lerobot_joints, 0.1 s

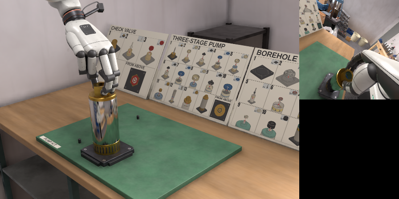R joints -28 19 86 -70 118 87, 565 132 241, 1 0 -100, -12 -99 0, 42, tips 21 35 176, 34 98 178, 9 99 178, -14 61 80, -31 59 72. Torso joints 484. Base. Camera -61 -712 594, 65 67 -36, 71 -71 -4
{"j1.pos": -28.2, "j2.pos": 19.5, "j3.pos": 86.0, "j4.pos": -70.0, "j5.pos": 118.5, "j6.pos": 87.5, "grip.pos": 31, "thumb_x.pos": 21.2, "thumb_y.pos": 35.3, "thumb_z.pos": 176.0, "index_x.pos": 33.8, "index_y.pos": 98.0, "index_z.pos": 178.0, "middle_x.pos": 8.7, "middle_y.pos": 99.4, "middle_z.pos": 177.6, "ring_x.pos": -14.3, "ring_y.pos": 61.1, "ring_z.pos": 79.6, "little_x.pos": -31.0, "little_y.pos": 59.2, "little_z.pos": 72.4, "t1.pos": 484.3, "forward.pos": 0.0, "left.pos": 0.0, "turn_left.pos": 0.0}

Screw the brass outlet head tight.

{"j1.pos": -25.2, "j2.pos": 27.2, "j3.pos": 75.0, "j4.pos": -74.3, "j5.pos": 137.4, "j6.pos": 89.8, "grip.pos": 20, "thumb_x.pos": 24.3, "thumb_y.pos": 48.7, "thumb_z.pos": 173.1, "index_x.pos": 33.1, "index_y.pos": 92.0, "index_z.pos": 176.7, "middle_x.pos": 9.1, "middle_y.pos": 92.2, "middle_z.pos": 175.4, "ring_x.pos": -14.7, "ring_y.pos": 60.8, "ring_z.pos": 79.6, "little_x.pos": -30.4, "little_y.pos": 59.1, "little_z.pos": 72.5, "t1.pos": 484.5, "forward.pos": 0.1, "left.pos": 0.0, "turn_left.pos": 0.0}
